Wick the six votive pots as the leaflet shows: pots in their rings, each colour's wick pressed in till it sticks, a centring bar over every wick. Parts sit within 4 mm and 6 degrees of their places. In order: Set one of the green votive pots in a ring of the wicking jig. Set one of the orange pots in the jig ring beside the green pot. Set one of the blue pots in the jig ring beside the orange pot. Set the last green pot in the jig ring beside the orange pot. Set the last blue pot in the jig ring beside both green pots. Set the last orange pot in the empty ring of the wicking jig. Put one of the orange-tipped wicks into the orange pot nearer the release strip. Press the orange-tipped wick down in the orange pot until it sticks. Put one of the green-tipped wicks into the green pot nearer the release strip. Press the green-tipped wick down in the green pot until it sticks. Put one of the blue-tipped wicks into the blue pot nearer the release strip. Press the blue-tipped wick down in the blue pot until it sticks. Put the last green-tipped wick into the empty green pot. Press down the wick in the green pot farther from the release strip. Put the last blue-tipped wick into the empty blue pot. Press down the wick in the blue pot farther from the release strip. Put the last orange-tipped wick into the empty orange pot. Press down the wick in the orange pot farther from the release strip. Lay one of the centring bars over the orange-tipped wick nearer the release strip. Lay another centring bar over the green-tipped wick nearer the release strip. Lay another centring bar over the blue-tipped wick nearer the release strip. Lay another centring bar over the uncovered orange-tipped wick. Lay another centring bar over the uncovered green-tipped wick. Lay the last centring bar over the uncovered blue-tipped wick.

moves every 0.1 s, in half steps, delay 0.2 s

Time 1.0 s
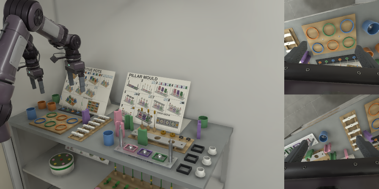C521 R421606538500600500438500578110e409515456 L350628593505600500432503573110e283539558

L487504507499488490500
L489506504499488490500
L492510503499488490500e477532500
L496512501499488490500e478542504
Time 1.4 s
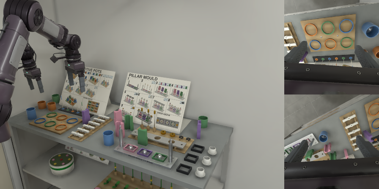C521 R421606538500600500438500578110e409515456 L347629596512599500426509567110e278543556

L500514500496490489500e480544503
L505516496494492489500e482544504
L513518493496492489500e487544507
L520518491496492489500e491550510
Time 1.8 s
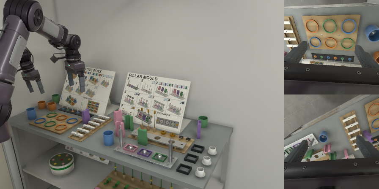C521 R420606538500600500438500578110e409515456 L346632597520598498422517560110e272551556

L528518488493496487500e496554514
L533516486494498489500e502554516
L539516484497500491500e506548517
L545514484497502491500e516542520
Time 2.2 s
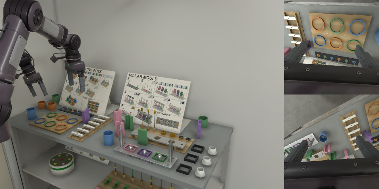C521 R421606538500600500438500578110e409515456 L351637595529596495421527556110e270561557

L549510483497504491500e521540522
L553506481497504492500e526536525
L555502483500506494500e531530527
L553498481501508496500
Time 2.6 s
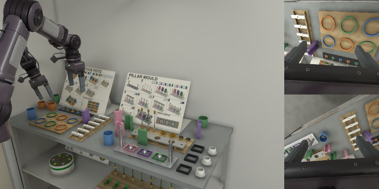C521 R421606538500600500438500578110e409515456 L362640592535593492424533556110e272570561

L553494483503508497500e536522523
Re501502508 L554490485505510496500e538510525
Re500506506 L550488486508510497500e540502524
Re499508504 L551482488510510499500e545496524
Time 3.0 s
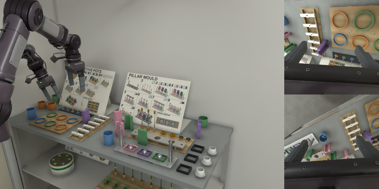C521 R421605538500600500438500578110e409515456 L374640589538592491429535561110e279575566

L546480492511510502500e542490521
L538480495511510502500e540486518
L534476499511508502500e537480514
L529476503514506504500e536476513
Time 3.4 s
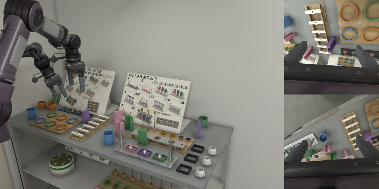C521 R421606538500600500438500578110e409515456 L384637588537593495434530569110e287575570

R499500496 L523474505517506505500e531472510
L520474508517506505500e532468508
L518472509514504504500e525472506
L514472510514502504500e525472504
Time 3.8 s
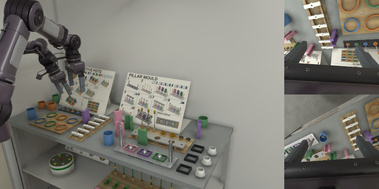C521 R421606538500600500438500578110e409515456 L390632589534594503437520575110e294569573

L508474512514502504500e520470502
L507474513514502504500e517472500
L505476513512500504500e517474500
L502478512511500502500e516476498
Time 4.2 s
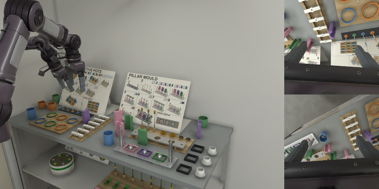C521 R421606538500600500438500578110e409515456 L393626593531594512438511578110e299563574

L501480510510500503500e510480499
L500482506507500502500e510484499
L499486504507500502500e510486499
L499490503e504490499
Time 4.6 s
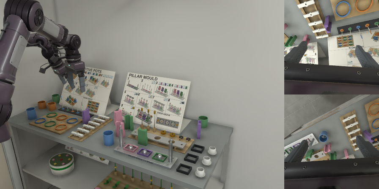C521 R421606538500600500438500578110e409515456 L394622596529594519438503578110e301558574

L500492500503500501500
L499496498
L499498498502500499500
hold
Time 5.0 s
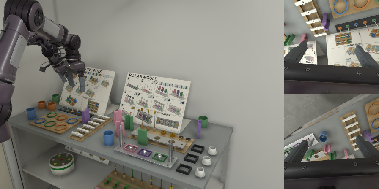C521 R421606538500600500438500578110e409515456 L394620597528594522438500578110e302555573

hold
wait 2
L500498494
L499496492
hold
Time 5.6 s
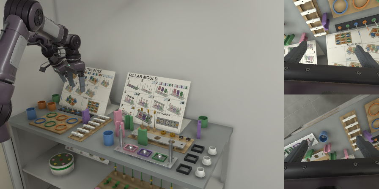C521 R421606538500600500438500578110e409515456 L394620597528593522438500578110e301556573

hold
hold
B500499500
B502496500
B505492501
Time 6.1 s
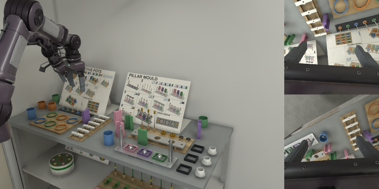C521 R421606538500600500438500578110e409515456 L394620596528593522438500578110e301556573

B508487502
B510481503
B513476503
B516472504
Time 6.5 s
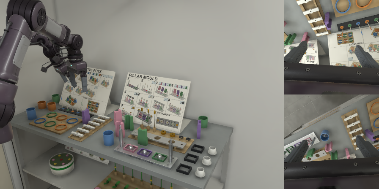C521 R424606536500600500438500578110e413515455 L397620595528593522437500578110e305555572

B518468504
B520464505
B523460505
B525456506
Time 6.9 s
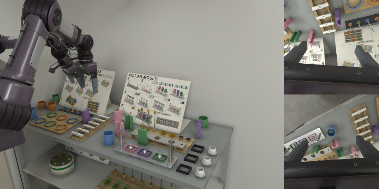C521 R438606531500600500437500577110e426515450 L410620590528593523437500577110e316555566

B527453506
B528450507
B530447507
B532444507
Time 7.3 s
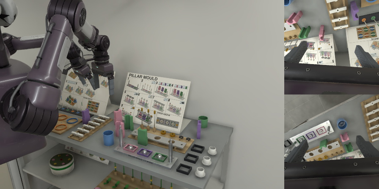C521 R457606525500600500435500576110e446515444 L429620582527593523435500576110e335555557

B533442507
B534440508
B534439508
B535438509
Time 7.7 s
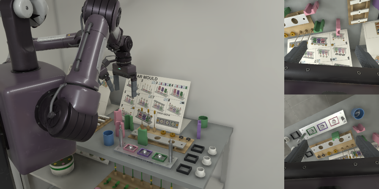C521 R482606517500600500433500575110e472515436 L452620574527593524433500575110e358555547

B536437509
B536437508
B536437508
B535438508
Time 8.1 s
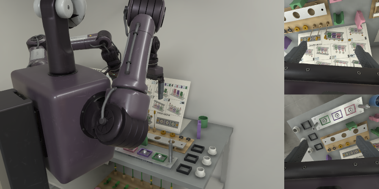C521 R510606509500600500431500573110e502515427 L478620565526593525431500573110e385556535

B535438509
B534440508
B534441508
B532443507
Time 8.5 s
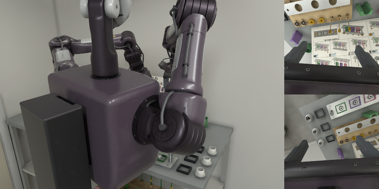C521 R538606501500600500430500571110e532515420 L505620556525593525430500571110e412556524

B531446507
B529449507
B527451507
B525454506
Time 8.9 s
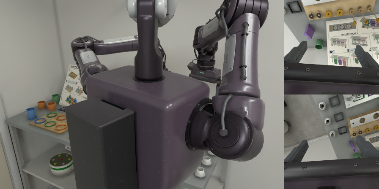C521 R561606496500600500428500570110e560515413 L527620550525593526428500570110e437556515

B524458505
B522462505
B519466505
B516471504
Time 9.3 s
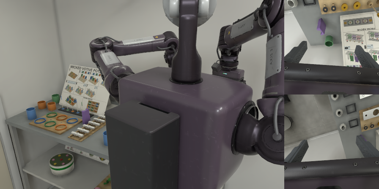C521 R583606490500600500427500568110e582515409 L548620544524593526427500568110e458556508

B514475503
B512480503
B509485502
B506489501
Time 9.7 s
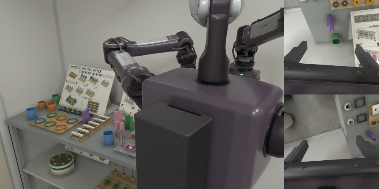C521 R596606488500600500426500567110e597515406 L560620542524593527426500567110e471556504

B503494501
hold
hold
hold
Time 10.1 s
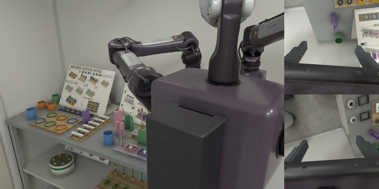C521 R600606487500600500426500567110e602515405 L564620541524593527426500567110e476556502

hold
hold
R503500495
R499506496e499512506 L499506496e502508502
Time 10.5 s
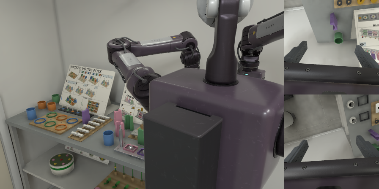C521 R600606487500600500426500567110e602515405 L564620541524593527426500567110e476556502

R497522496e497528507 L497522496e502524502
R497538496e499542506 L498538498e502538502
R500548498e501548508 L500546498e504544501
R502550498e501548508 L502548498e502544502
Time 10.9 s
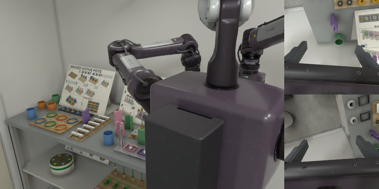C521 R600609487500600500426500567110e602517405 L564624541524593527426500567110e477558502

R501542496e499546506 L501542496e502542502
R501538496e499544504 L499538496e502540502
R499532496e499542504 L499532496e504538501
R499520496e496538503 L499520496e504532501
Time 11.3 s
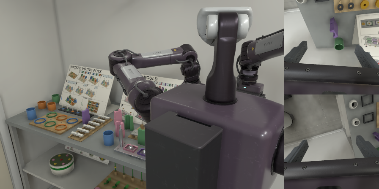C521 R600620487500600500426500567110e603527406 L564634541524593527426500567110e477568503

hold
hold
hold
hold
